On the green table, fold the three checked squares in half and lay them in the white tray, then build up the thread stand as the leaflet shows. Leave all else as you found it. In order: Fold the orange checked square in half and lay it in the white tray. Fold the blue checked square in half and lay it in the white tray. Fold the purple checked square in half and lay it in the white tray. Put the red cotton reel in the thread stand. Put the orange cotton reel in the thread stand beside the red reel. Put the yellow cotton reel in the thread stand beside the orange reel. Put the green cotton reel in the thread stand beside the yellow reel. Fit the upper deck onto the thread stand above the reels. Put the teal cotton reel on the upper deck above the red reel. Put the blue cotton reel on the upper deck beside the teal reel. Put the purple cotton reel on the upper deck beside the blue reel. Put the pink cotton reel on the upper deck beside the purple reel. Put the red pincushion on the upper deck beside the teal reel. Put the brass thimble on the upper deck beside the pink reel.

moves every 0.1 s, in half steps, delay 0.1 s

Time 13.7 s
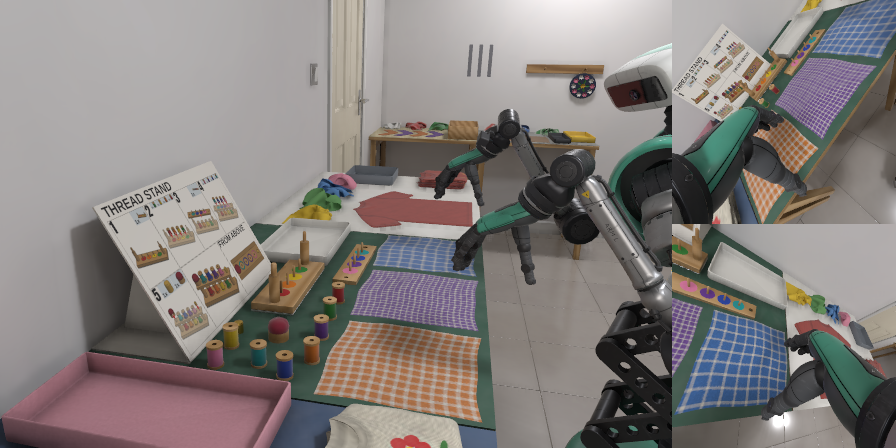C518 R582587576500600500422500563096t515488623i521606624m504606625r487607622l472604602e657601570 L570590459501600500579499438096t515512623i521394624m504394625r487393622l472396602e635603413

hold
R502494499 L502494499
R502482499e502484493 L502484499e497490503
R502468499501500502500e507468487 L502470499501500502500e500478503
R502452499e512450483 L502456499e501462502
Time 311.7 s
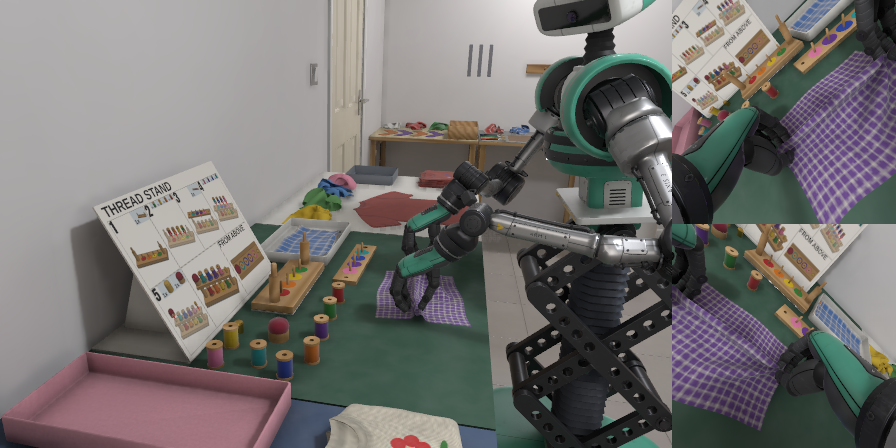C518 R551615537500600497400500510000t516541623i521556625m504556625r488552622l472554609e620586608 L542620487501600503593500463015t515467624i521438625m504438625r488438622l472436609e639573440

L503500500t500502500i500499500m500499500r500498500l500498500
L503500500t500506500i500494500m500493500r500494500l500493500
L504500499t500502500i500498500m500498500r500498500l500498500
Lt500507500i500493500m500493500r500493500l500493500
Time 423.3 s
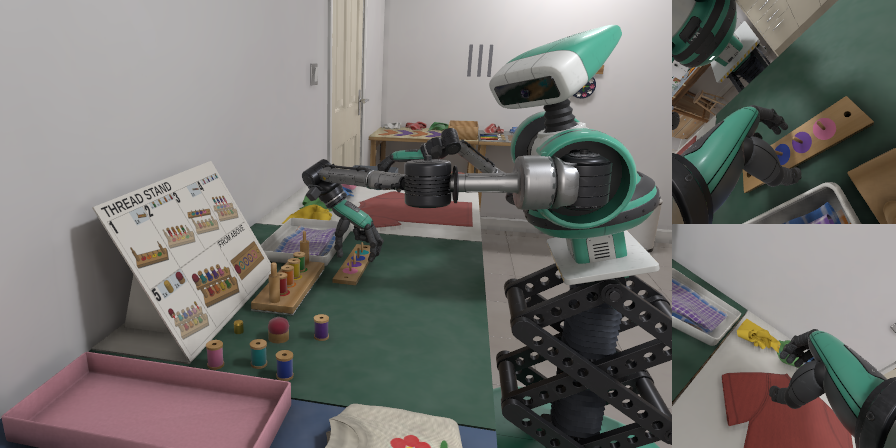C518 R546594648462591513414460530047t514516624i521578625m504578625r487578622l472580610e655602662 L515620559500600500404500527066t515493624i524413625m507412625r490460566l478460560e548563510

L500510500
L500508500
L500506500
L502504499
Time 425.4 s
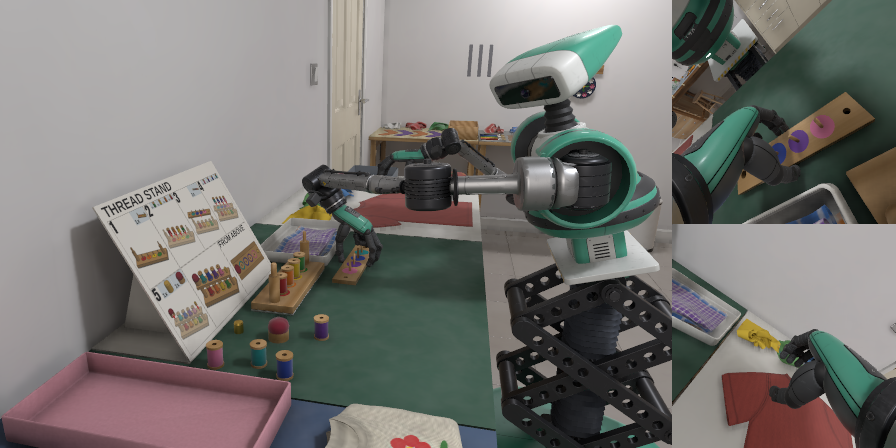C518 R546594648462591513414460530047t514516624i521578625m504578625r487578622l472580610e655602662 L515623558500600500404500528057t515489624i524418625m506416625r490460566l478460560e548565511

Lt500501500m500505500
L500500500t500499500i500501500m500501500
Lt501488499i499506500m500506499r500500499l501500499
Lt502476496i499512499m500510497r500500497l501500497
Lt502470494i499514498m499514496
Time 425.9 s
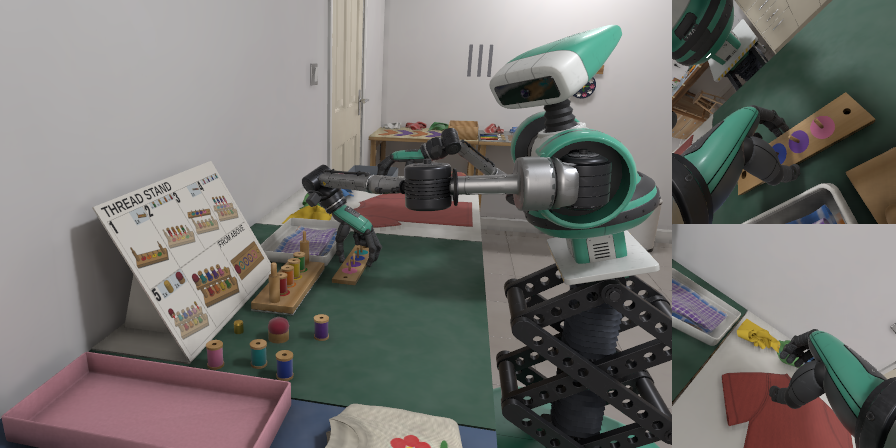C518 R546594648462591513414460530047t514516624i521578625m504578625r487578622l472580610e655602662 L515623558500600500404500528053t515487625i524419625m506419626r490460566l479460559e548565511

Lt502472494r500500497
Lt502471493i499516498m499516496r500500497l500500498
Li499515498l500500498
Lr500500497l500500498
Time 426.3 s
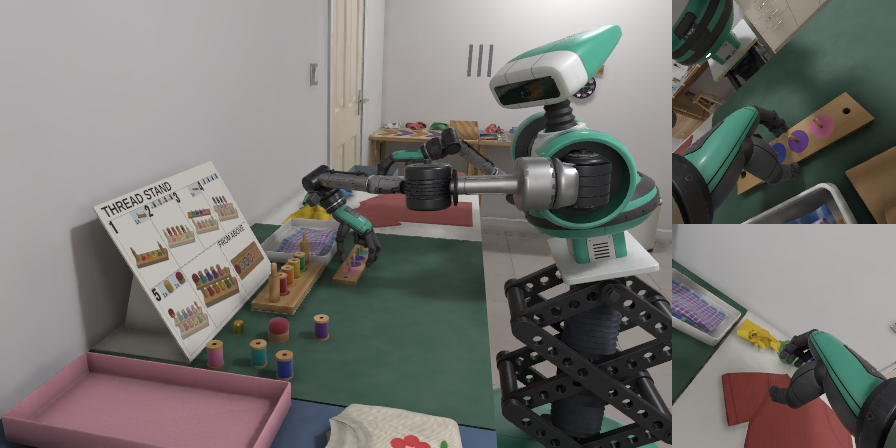C518 R546594648462591513414460530047t514516624i521578625m504578625r487578622l472580610e655602662 L515624558500600500404500528050t515485624i524420625m506420625r490460562l479460556e548565511

Lr500500497l500499498
hold
Lr500499497l500499498
hold
hold
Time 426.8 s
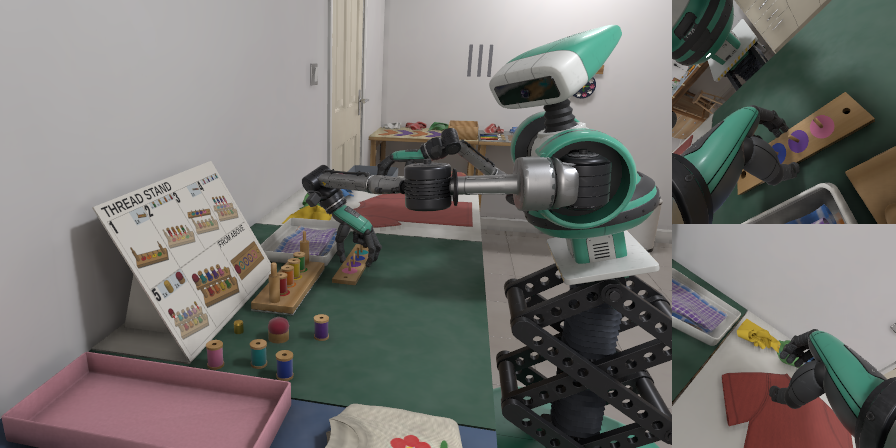C518 R546594648462591513414460530047t514516624i521578625m504578625r487578622l472580610e655602662 L515623558500600500404500528050t515485624i524420625m506420625r490459558l478459553e548565511

L500498500r499499499l500499498
L500494500
L500490500
L500486500r500498499
L500486500
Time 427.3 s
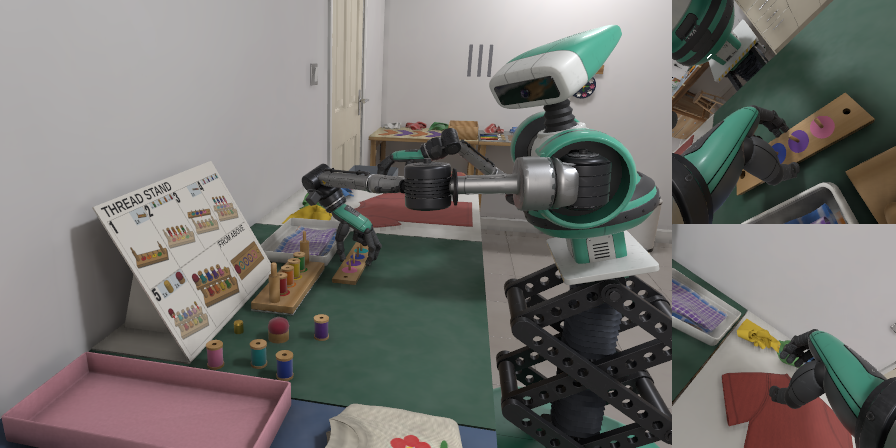C518 R546594648462591513414460530047t514516624i521578625m504578625r487578622l472580610e655602662 L515622559500600500404500528050t515485624i524420625m506420625r490458556l478458551e548564511

L502484499
L502484499
L502484499
L500488500
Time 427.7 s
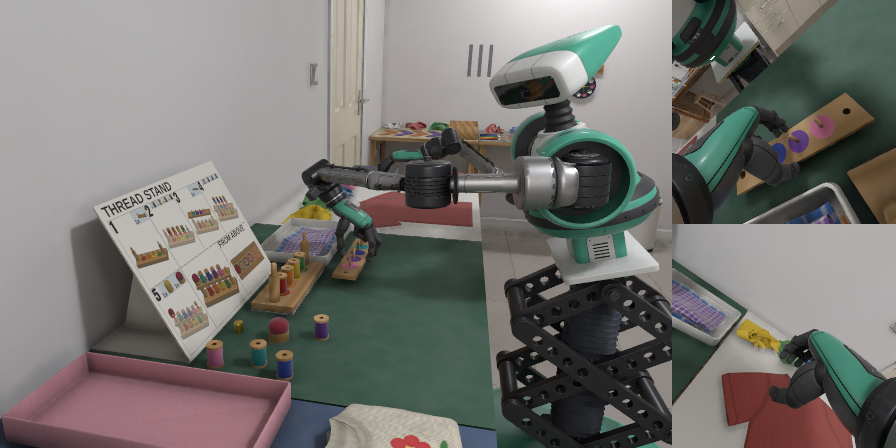C518 R546594648462591513414460530047t514516624i521578625m504578625r487578622l472580610e655602662 L515620558500600500404500528050t515485624i524420625m506420625r490457556l478458550e548563510

hold
hold
hold
L504492499500496500500
L507484497500494500500
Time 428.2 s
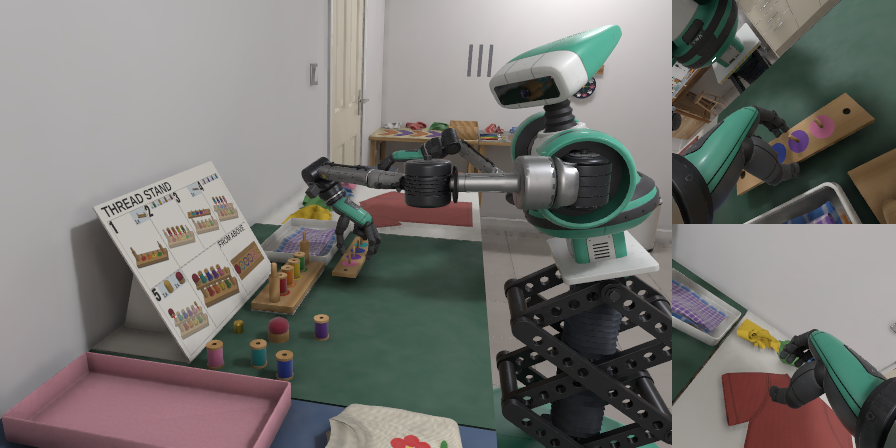C518 R546594648462591513414460530047t514516624i521578625m504578625r487578622l472580610e655602662 L515619558500600500404500528050t515485624i524420625m506420625r490457556l478458550e548563510

L508478494500490500500
L508476494500488500500
L508478494500486500500
L511480494502484499500e497482471
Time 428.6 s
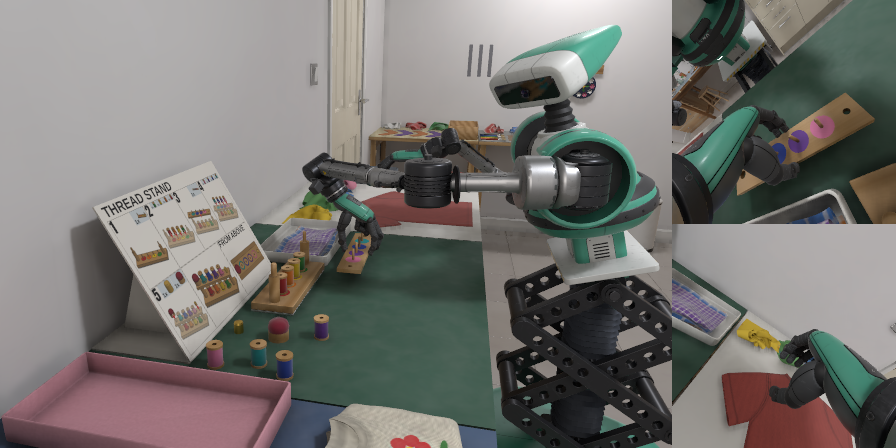C518 R546594648462591513414460530047t514516624i521578625m504578625r487578622l472580610e655602662 L516615558500600500402500521050t515485624i524420625m506420625r490457556l478458550e548562506

L511482494502482499500e498478468
L511480491500478500500e498480466
L511482491500476500500
L510480490500474500500t501471494m500515497
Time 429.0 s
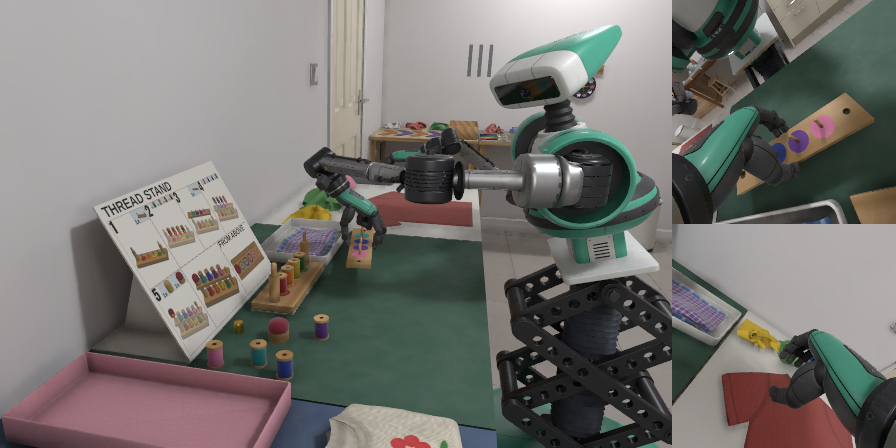C518 R546594648462592513414460530047t514516624i521578625m504578625r487578622l472580610e655602662 L518612556500600500400500509050t515485624i524420625m506420625r490457556l478458550e547558500

L510484490502472499500
L512482490502470499500
L512484490502468499500
L512484490500466500500
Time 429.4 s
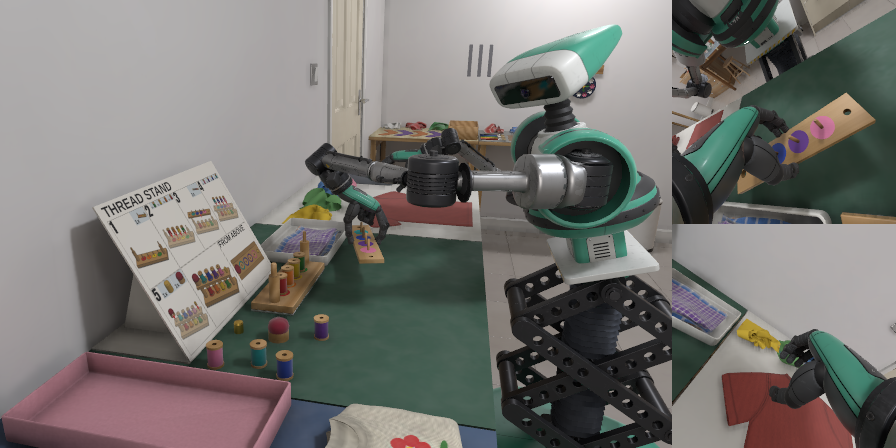C518 R546594648462592513414460530047t514516624i521578625m504578625r487578622l472580610e655602662 L520608555500600500401500490050t514485624i524420625m506420625r490457556l478458550e547557492

L511484488500464500500e506492451
L511484488500464500500
L511484486502464499500
L511484486502464499500
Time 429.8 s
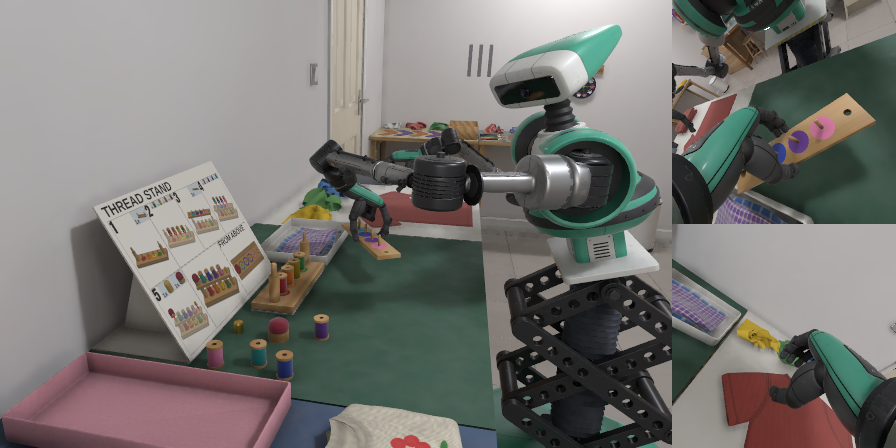C518 R546594648462591513414460530047t514516624i521578625m504578625r487578622l472580610e655602662 L522605552500600500406500466050t514486624i524421625m506420625r490457556l478458550e548556482

L511482486500464500500
L513482484500464500500
L513482481500464500500
L512482480502464499500
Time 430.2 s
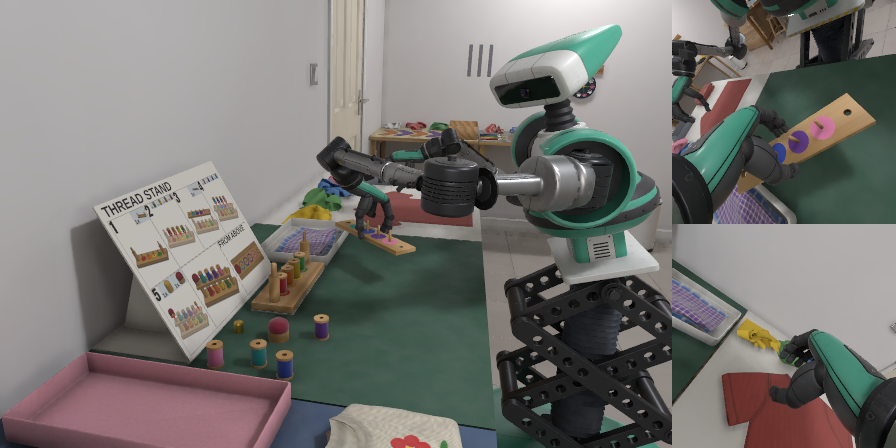C518 R546594648462592513414460530047t514516624i521578625m504578625r487578622l472580610e655602662 L525602550500600500417500444050t514486624i524421625m506420625r490457556l478458550e551556472

L510482481502464499500t503470493
L509484480502464499500
L508486478500464500500
L508486478500464500500
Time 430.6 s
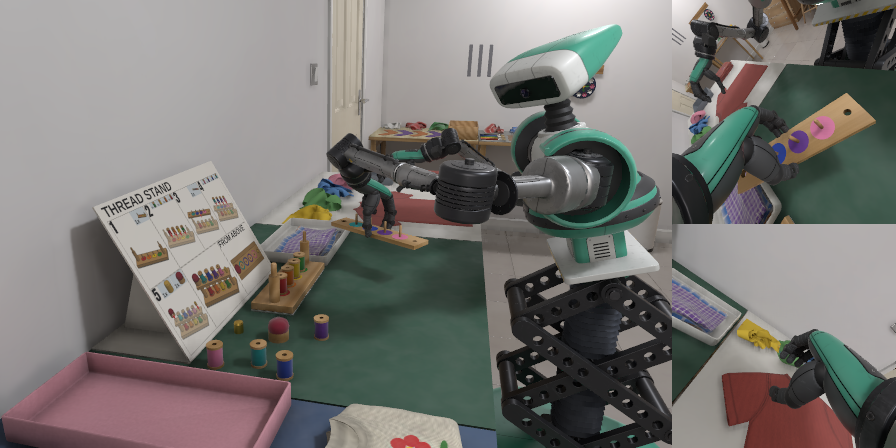C518 R546594648462591513414460530047t514516624i521578625m504578625r487578622l472580610e655602662 L527599546500600500434500425050t514485624i524421625m506420625r490457556l478458550e556555462

L505486481500464500500
L502486480500464500500
L499488480500464500500
L498490481502464499500e528492464
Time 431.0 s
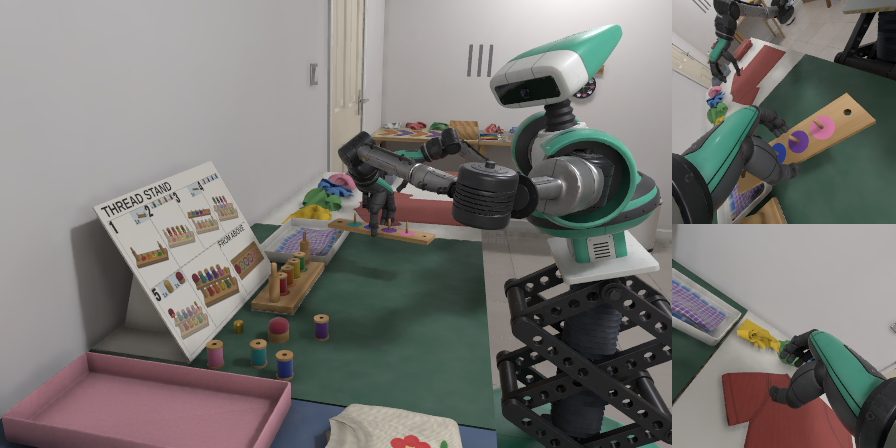C518 R546594648462591513414460530047t514516624i521578625m504578625r487578622l472580610e655602662 L528596541500600500455500411050t514485624i524421625m506420625r490457556l478458550e561555453

L496492485502464499500e526492469
L491494486500464500500e524494473
L490494488500464500500e522496477
L489494486500464500500
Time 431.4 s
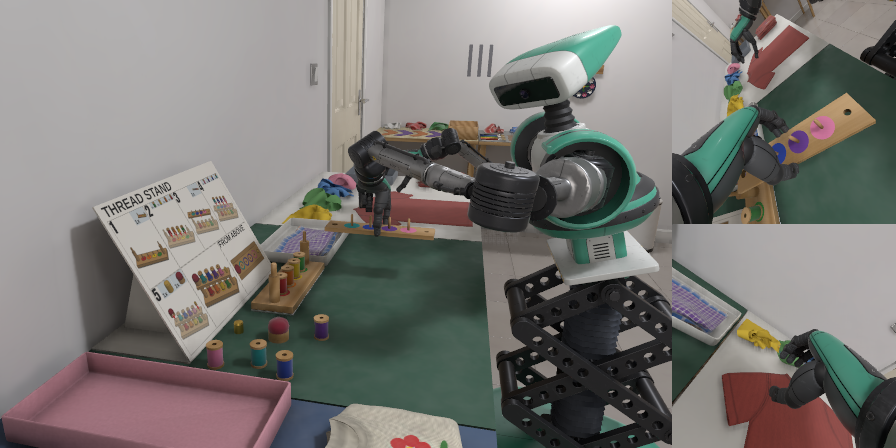C518 R546594648462591513414460530047t514516624i521578625m504578625r487578622l472580610e655602662 L527595538500600501479501402050t514485624i524421625m506420625r490457556l478458550e566554447

L487494484500464500500
L486496483500464500500
L483496483500464500500
L482496481500464500500t504470493
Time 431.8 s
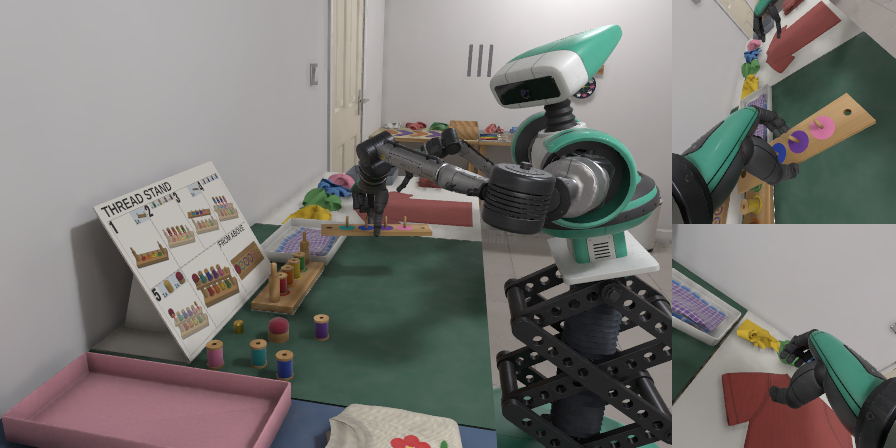C518 R546594648462591513414460530047t514516624i521578625m504578625r487578622l472580610e655602662 L524594535500600500504500400050t514485624i524421625m506420625r490457556l478458550e570553443

L482494481500464500500
L482494481500464500500
L481496480500464500500
L478498479500464500500
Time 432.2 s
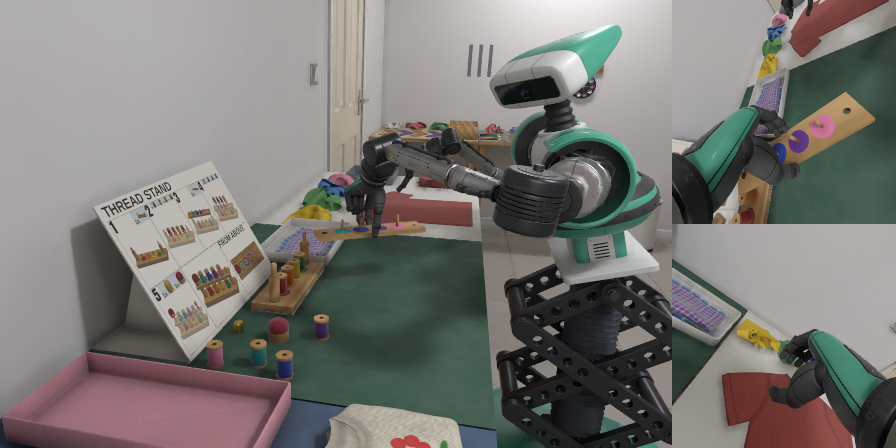C518 R546594648462591513414460530047t514516624i521578625m504578625r487578622l472580610e655602662 L520593531500600501529500404050t515486624i524420625m506420625r490457556l478458550e574553439

L477498478500464500500
L477496478498464501500
L477498478498464501500
L475498479500464500500e508494494
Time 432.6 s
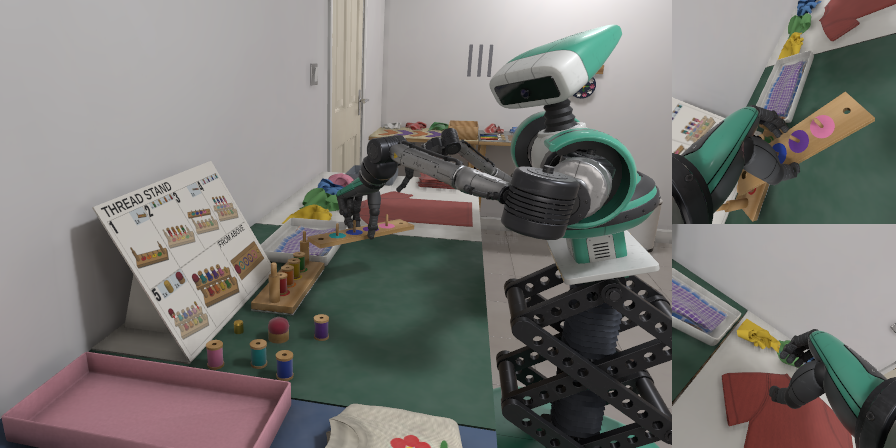C518 R546594648462591513414460530047t514516624i521578625m504578625r487578622l472580610e655602662 L515593527500600501553500415050t516486624i524420625m506420625r490457556l478458550e576553437

L471498480500464500500e505492496
L465498482500464500500e497492503
L459498484500464500500
L453498487502464499500
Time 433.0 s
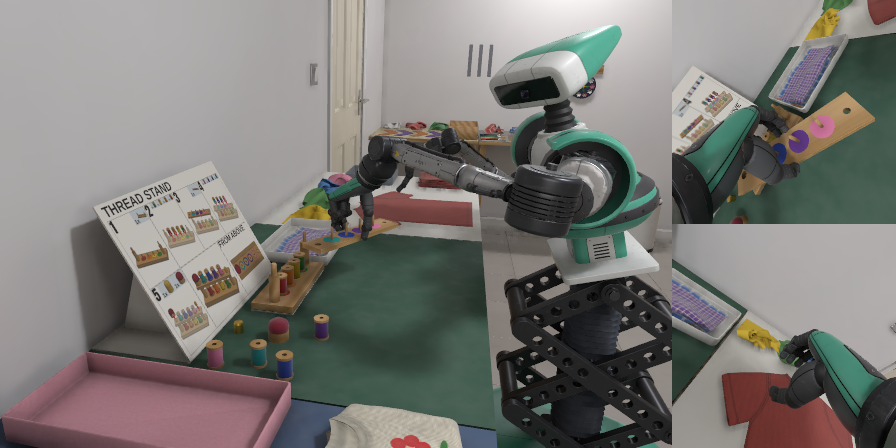C518 R546594648462591513414460530047t514516624i521578625m504578625r487578622l472580610e655602662 L510593523500600501572500431050t516486624i524420625m506420625r490457556l478458550e577552437

L448498490502466499500
L445500493500468500500
L447500495500470500500
L449498495501472502500
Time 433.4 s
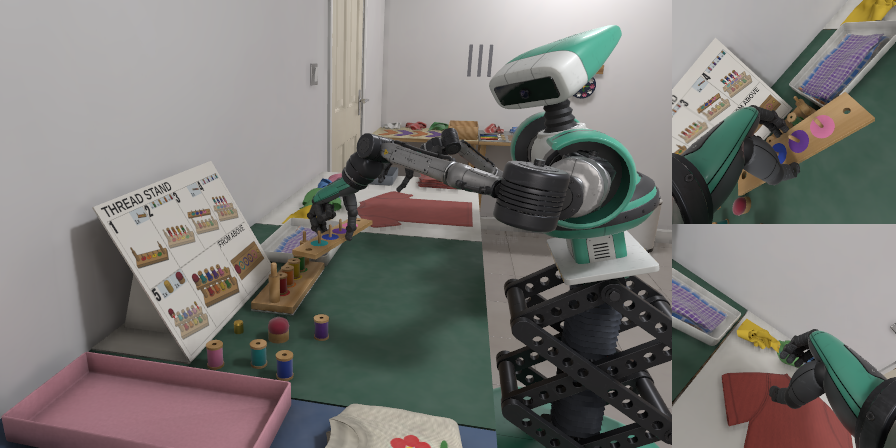C518 R546594648462591513414460530047t514516624i521578625m504578625r487578622l472580610e655602662 L499593521501600502587500450050t516486624i524420625m506420625r490457556l478458550e573551440

L452496498501476502500
L455498498500480500500
L456500500500486500500
L458502498
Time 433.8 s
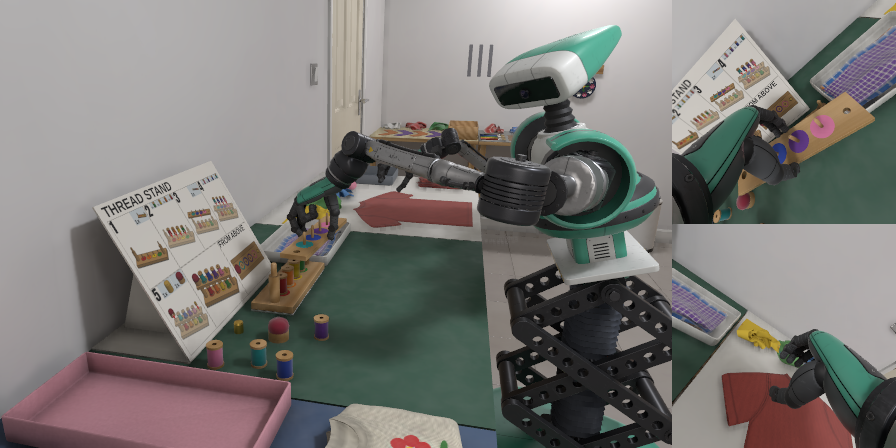C518 R546594648462591513414460530047t514516624i521578625m504578625r487578622l472580610e655602662 L490593520501600503594500466050t516486624i524420625m506420625r490457556l478458550e568550445

L459502500e481492524
L463504502t501470493
L467502504
L476506502
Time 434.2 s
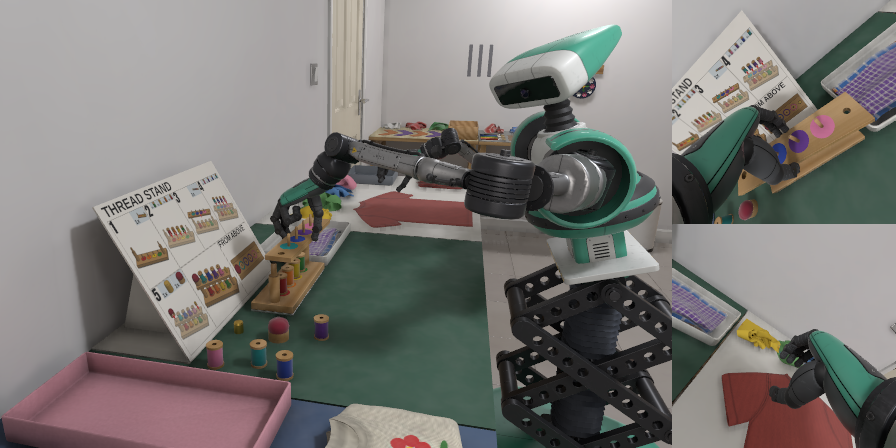C518 R546594648462591513414460530047t514516624i521578625m504578625r487578622l472580610e655602662 L481594520501600503595500468050t515486624i524420625m506420625r490457556l478458550e564549450

L486500501
hold
hold
hold
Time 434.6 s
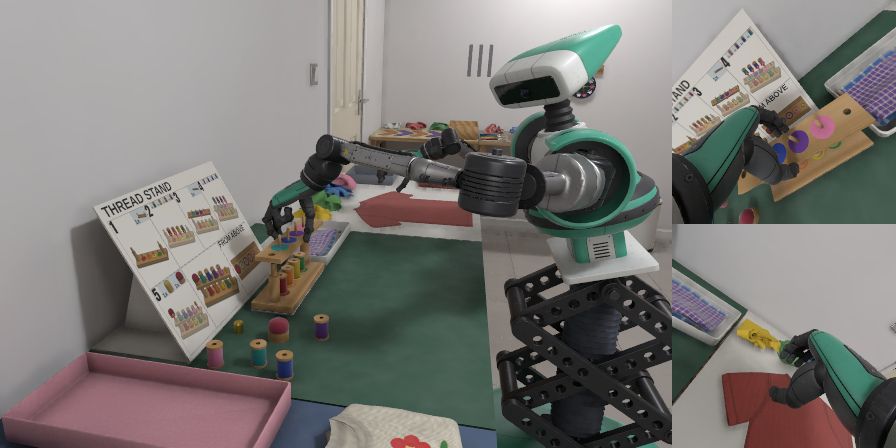C518 R546594648462592513414460530047t514516624i521578625m504578625r487578622l472580610e655602662 L478595520501600503595500468050t515485624i524420625m506420626r490457556l478458550e562550452

hold
L498502501500496500500
L497506500500494500500
L497508500498492501500
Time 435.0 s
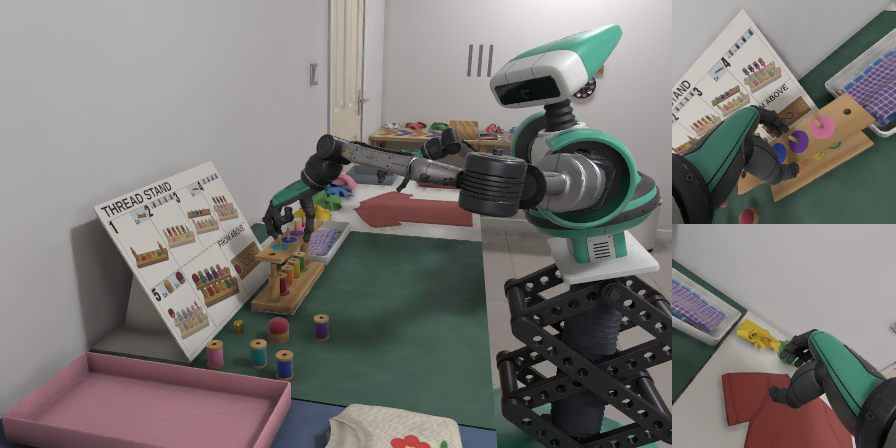C518 R546594648462591513414460530047t514516624i521578625m504578625r487578622l472580610e655602662 L478595520500600503595500469050t515485624i524420625m506420626r490457556l478458550e562550452

L496506498498492501500
L497506500498494501500
L497506500500494500500
hold
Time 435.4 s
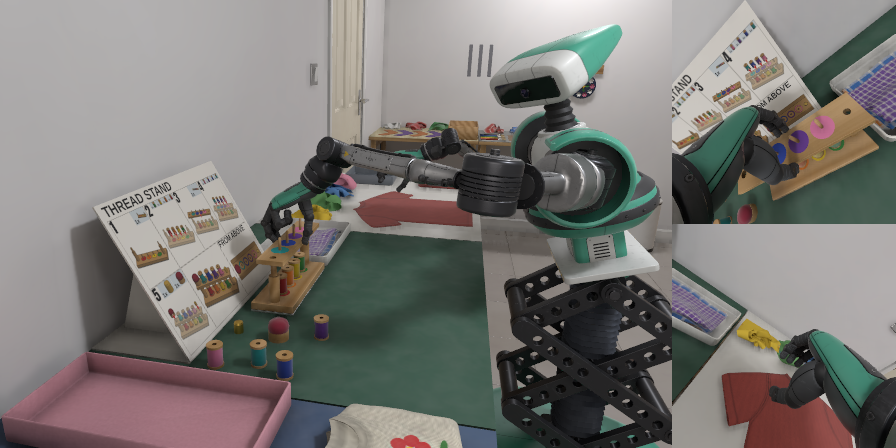C518 R546594648462591513414460530047t514516624i521578625m504578625r487578622l472580610e655602662 L477596520500600502597501474050t515485624i524420625m506420626r490457556l478458550e562550453

L500500500500498500500
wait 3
L502498499
L502500499
hold
L500502500
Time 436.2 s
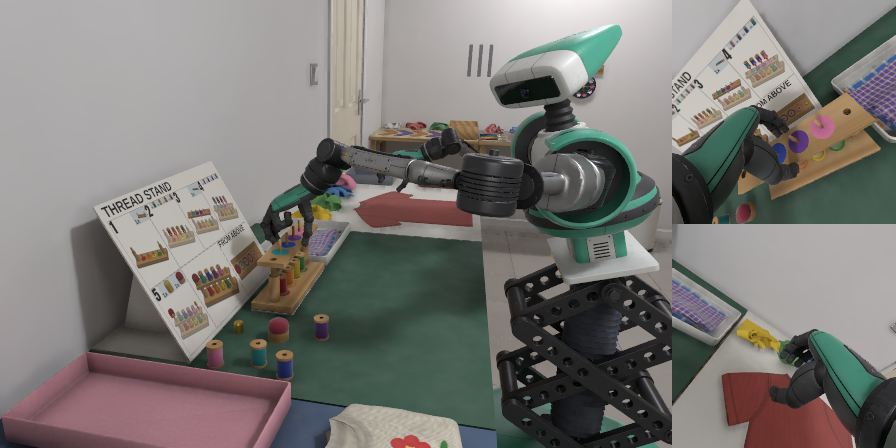C518 R546594648462591513414460530047t514516624i521578625m504578625r487578622l472580610e655602662 L477597520500600502597501476050t515485624i524420625m506420626r490457556l478458550e562550453

L500502500
L500502500
L500502500
hold
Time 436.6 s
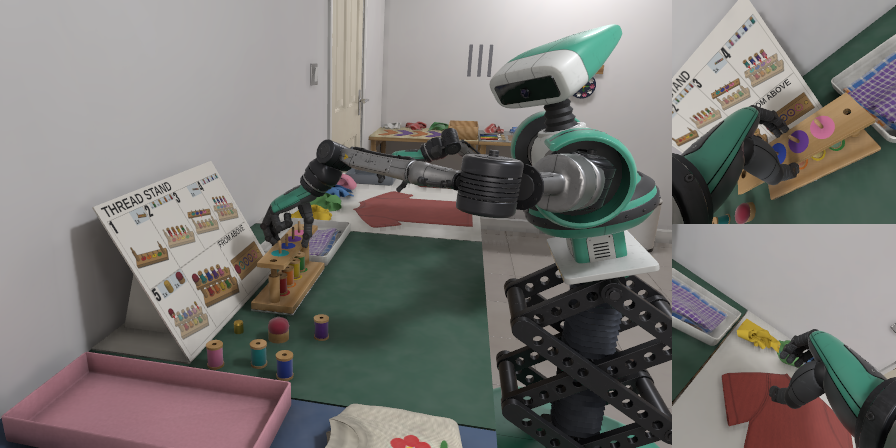C518 R546594648462591513414460530047t514516624i521578625m504578625r487578622l472580610e655602662 L476598520500600502597501476050t515485624i524420625m506420626r490457556l478458550e561550453

L502502499
L502502499
L500502500t503470493
L500502500
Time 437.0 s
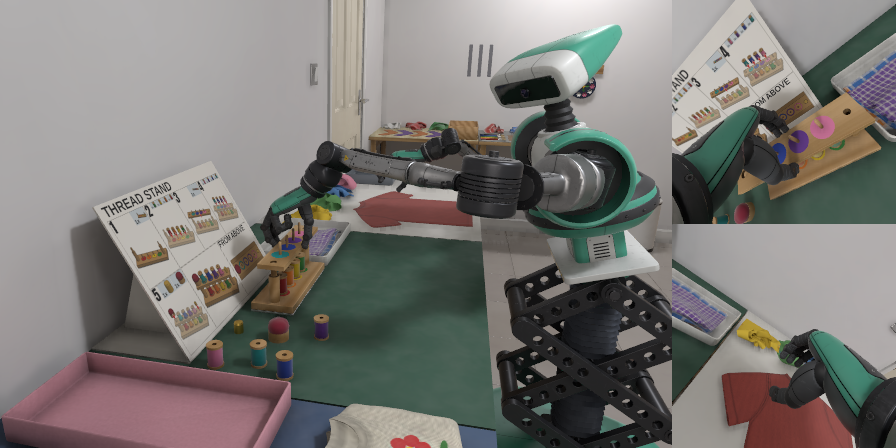C518 R546594648462591513414460530047t514516624i521578625m504578625r487578622l472580610e655602662 L477599520500600502597501476050t515485624i524420625m506420626r490457556l478458550e562551453

L500502500
L502502499
L500504500
L500506500
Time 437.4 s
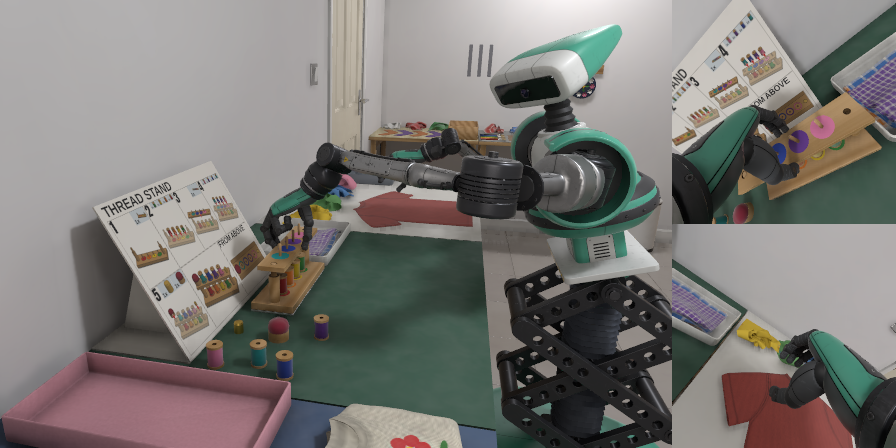C518 R546594648462591513414460530047t514516624i521578625m504578625r487578622l472580610e655602662 L476599520500600502597501476050t515485624i524420625m506420626r490457556l478458550e562551453

L500506500
L502506499
L503506500
L501506502
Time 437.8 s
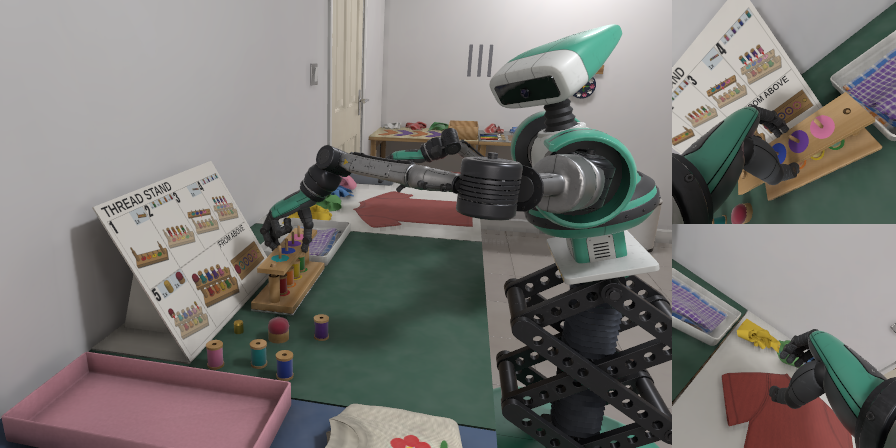C518 R546594648462591513414460530047t514516624i521578625m504578625r487578622l472580610e655602662 L476601520500600502597501476050t515485624i524420625m506420626r490457556l478458550e561551453

L500506500
L500506500
L502506499
L500506500
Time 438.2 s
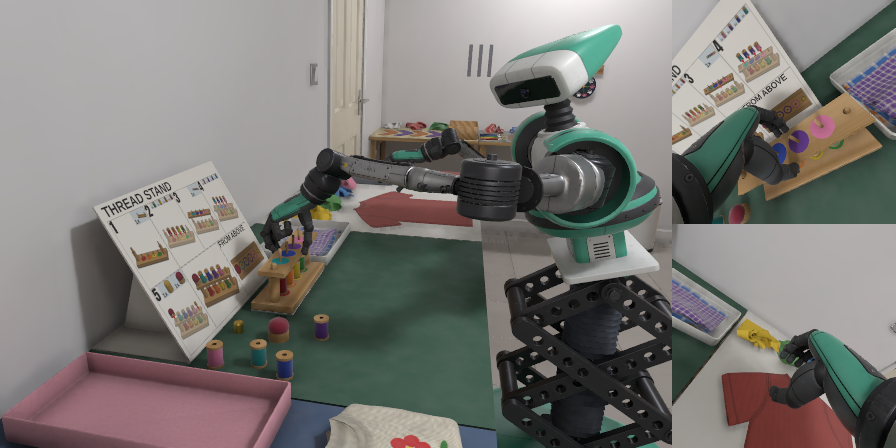C518 R546594648462591513414460530047t514516624i521578625m504578625r487578622l472580610e655602662 L476602520500600502597501476050t515486624i524420625m506420626r490457556l478458550e561552453

L500504500
L500504500
hold
L502504499
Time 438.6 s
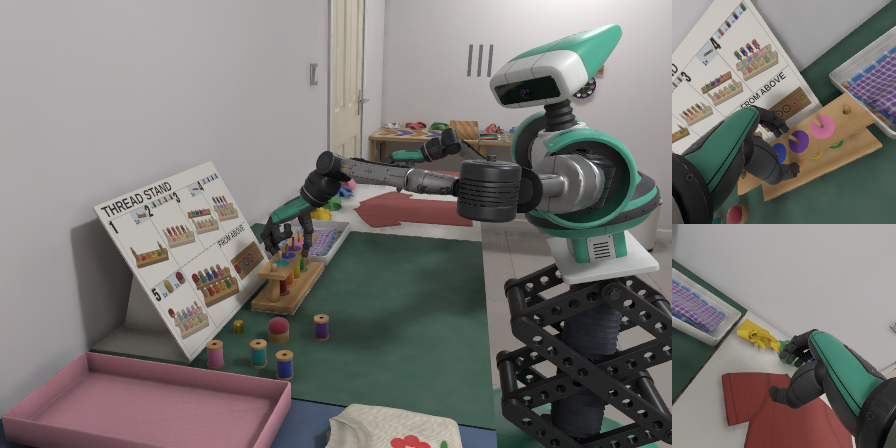C518 R546594648462591513414460530047t514516624i521578625m504578625r487578622l472580610e655602662 L476603520500600502597501476050t515486624i524420625m506420625r490457556l478458550e561552453

hold
L500504500
L500498500
hold
hold
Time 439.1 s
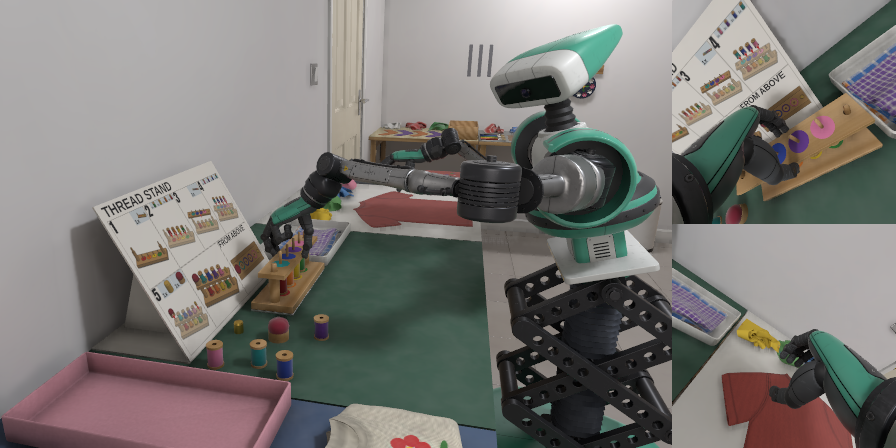C518 R546594648462591513414460530047t514516624i521578625m504578625r487578622l472580610e655602662 L477604520500600502597501476050t515485624i524420625m506420625r490457556l478458550e561553453

hold
hold
hold
L500500500
hold
L500502500
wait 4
Lt501485498i499508499m500508499
Lt500501500i500501500m500501500
Li500499500m500499500
Lt500501500i500498500m500498500
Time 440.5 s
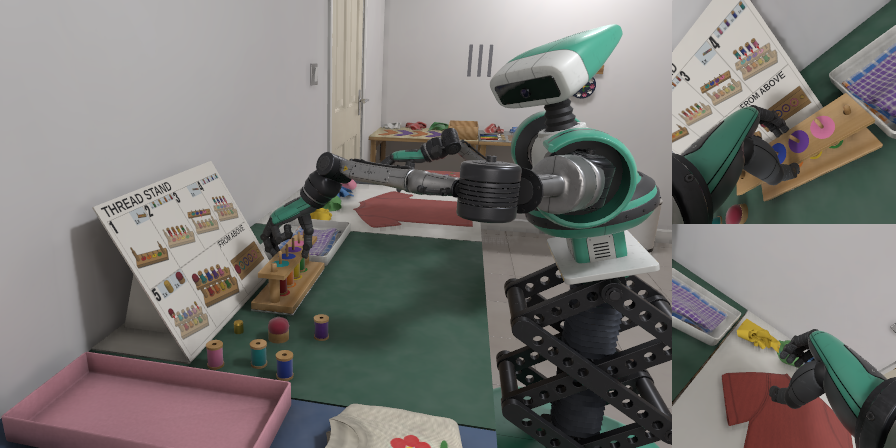C518 R546594648462591513414460530047t514516624i521578625m504578625r487578622l472580610e655602662 L476604520500600502597501476052t515487624i524420625m506420626r490457556l478458550e561553453

L503502500t500501500i500498500m500498500
Lt500502500i500497500m500497500
Lt500508500i500492500m500493500r500502504l500501503
Lt500506500i500493500
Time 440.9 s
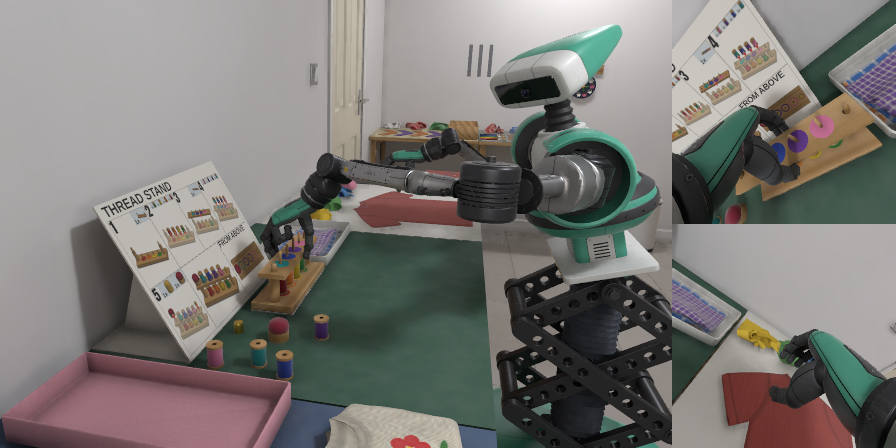C518 R546594648462591513414460530047t514516624i521578625m504578625r487578622l472580610e655602662 L477604520500600502597501476057t515489625i524417625m507417626r490457556l478458550e561553453

Li500497500m500497500r500502507l501502506
Li500501500r500500504l501501503
Lr500500504l501502503
Lr500500502l501501503
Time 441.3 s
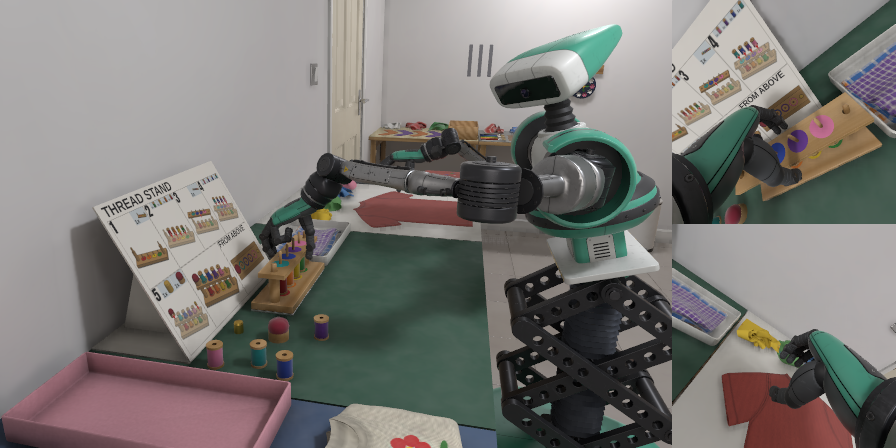C518 R546594648462591513414460530047t514516624i521578625m504578625r487578622l472580610e655602662 L477604520500600502597501476068t515495625i524412625m507412626r490459562l478460556e561553453

Lt500499500r500500502
Lr500500502l500500502
hold
Lr500501501
hold
L500498500t500498500i500503500m500503500
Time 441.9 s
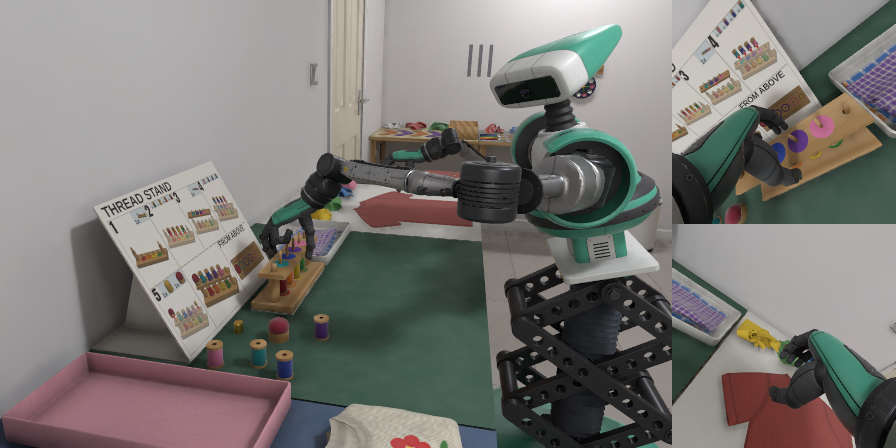C518 R546594648462591513414460530047t514516624i521578625m504578625r487578622l472580610e655602662 L477604520500600502597501476067t515494624i524412625m507412626r490460566l479461559e561553453

L500492500t500492500i500508500m500509500
L500482500t500498500i500501500m500501499
L500472500t500488499i500505500m500505499r500500499l500500499
L502462499t500500499i500499500m500499500r500500501l500500501
L503454497t500501500
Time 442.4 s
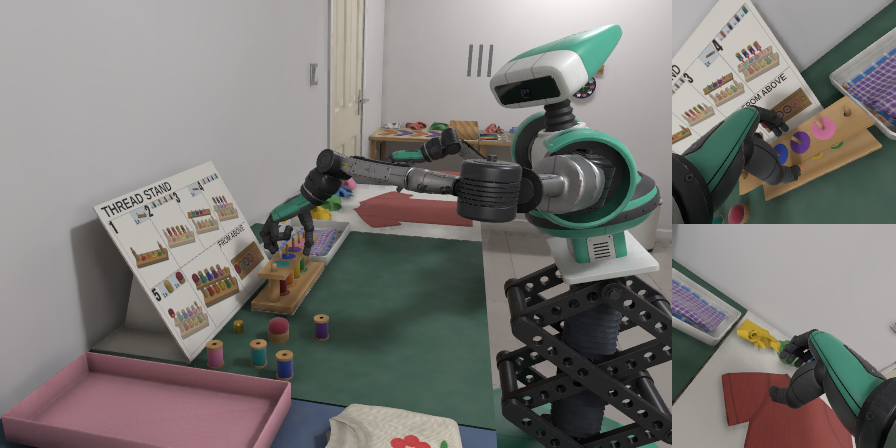C518 R546594648462591513414460530047t514516624i521578625m504578625r487578622l472580610e655602662 L476601520500600502597501476057t515488624i524417625m507417625r490460566l479461559e561552453

L506450492497498500500t500499500i500503500m500502500r500500501
L511456478497496500500t500495501i500505500m500505500
L515466465497492500500t500495500m500505500
L514484447499488498500t500498500i500501500m500501500
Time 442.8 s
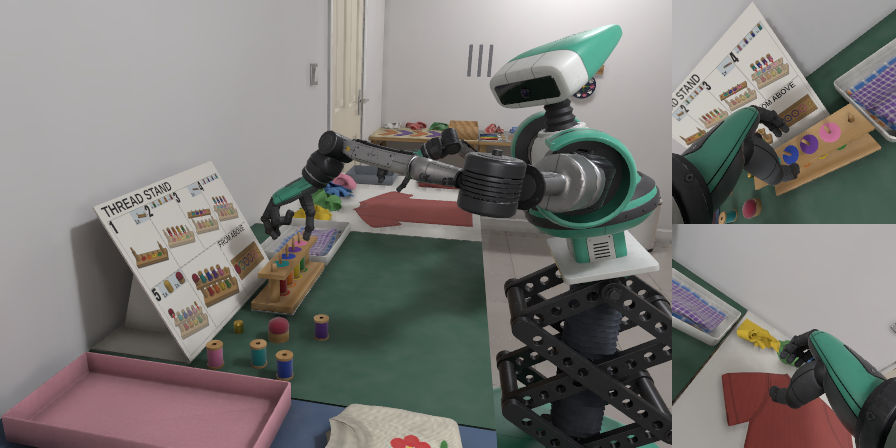C518 R546594648462591513414460530047t514516624i521578625m504578625r487578622l472580610e655602662 L478592518500600501597501477050t515485624i524420625m507420625r490460567l478461560e562550452

L508494440500484500500t501490499i499506500m500505499r500500498l501499498
L499500429500482500500t500497500i500502500m500502500r500500499l501500499e527500470
L495500424500482500500t500490499i500506499m500506499r500500498l500500498e527498473
L494498420500480500500t499505500i500499500m500499500r500500501l500500501
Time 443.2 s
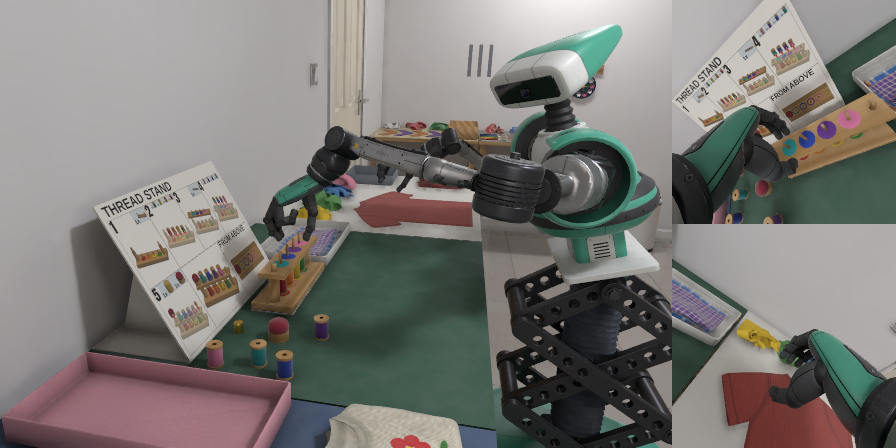C518 R546594648462591513414460530047t514516624i521578625m504578625r487578622l472580610e655602662 L479590507499600500599501487038t516478624i523425626m506425625r490460565l479461559e567550446

L492498421500480500500i500498500
L492502424499480498500
L489502426499482498500
L490504428500482500500
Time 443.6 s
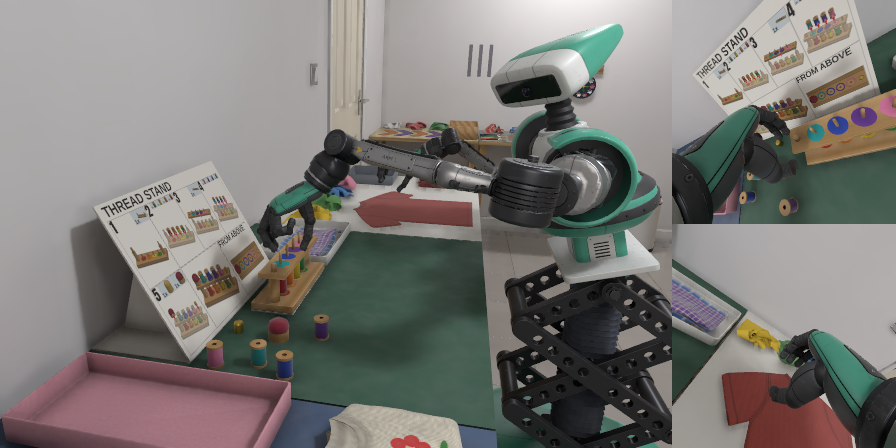C518 R546594648462591513414460530047t514516624i521578625m504578625r487578622l472580610e655602662 L478590491500600500600500500043t515481624i524424625m507424625r490460566l479461560e572551441

L489506429500482500500
L489512429500482500500
L487514430498482501500
L487518430498482501500
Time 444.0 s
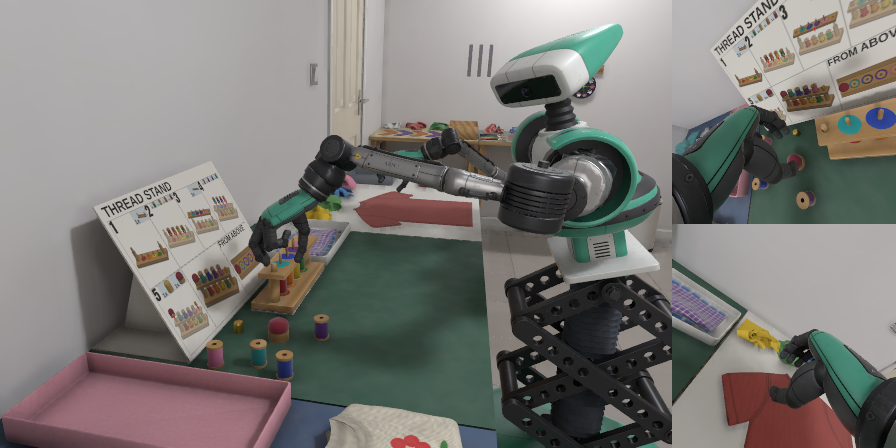C518 R546594648462591513414460530047t514516624i521578625m504578625r487578622l472580610e655602662 L476592476500600501599500513044t515482624i524424625m507424625r490460566l479461560e575552439

L486520432500482500500
L484524433500482500500
L484524436500484500500e503500497
L486528439500486500500
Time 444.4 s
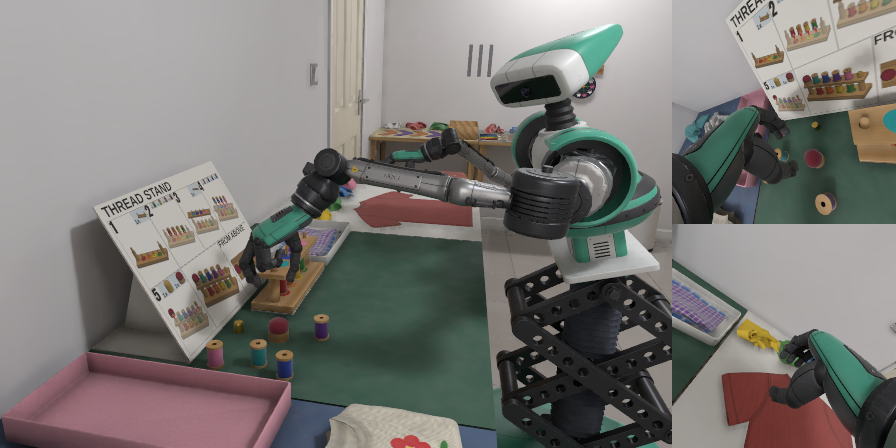C518 R546594648462591513414460530047t514516624i521578625m504578625r487578622l472580610e655602662 L473596462500600500597500525044t515482624i524424625m507424625r490460566l479461560e576554437

L486528445498486501500t500501500
L488532450498490501500
L489534458500494500500i500499500m500499500
L491534466500496500500
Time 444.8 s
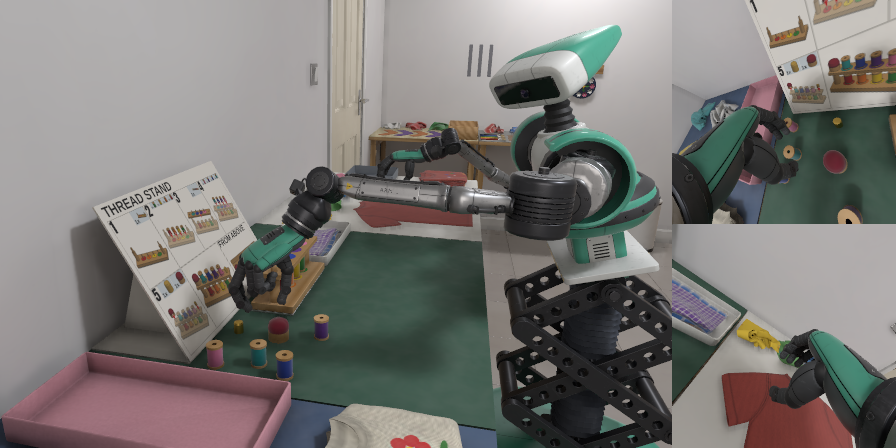C518 R546594648462591513414460530047t514516624i521578625m504578625r487578622l472580610e655602662 L470602451500600500594500534044t515483624i524424625m507424625r490460566l479461560e576554437

L491530474
L494524479
L496516485500498500500
L498508494
